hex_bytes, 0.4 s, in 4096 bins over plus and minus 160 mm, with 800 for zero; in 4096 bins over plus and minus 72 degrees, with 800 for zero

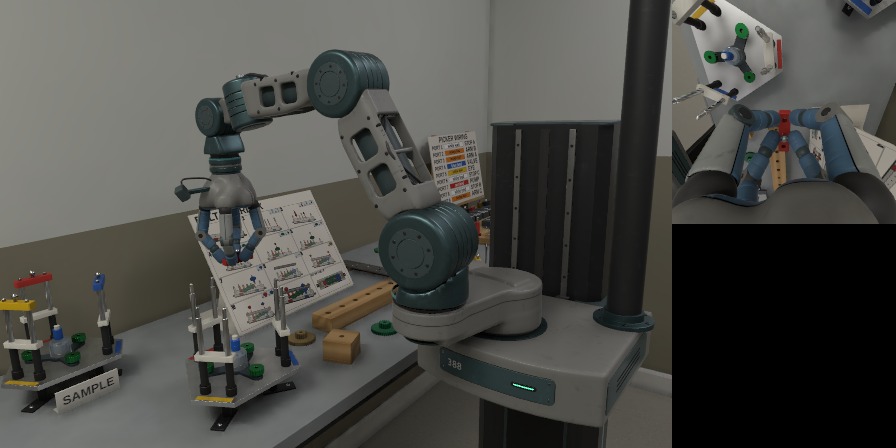R -209 267 975, 0 100 1, -4 -1 100, 21, tips 0 -19 157, 22 0 157, 0 21 157, -20 0 157. Base. Camera 492, -1 22 98, 100 4 0

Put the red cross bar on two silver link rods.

A0646D7967FF7FD7D2F6C80080080080080080080D8087F9800800800800800800
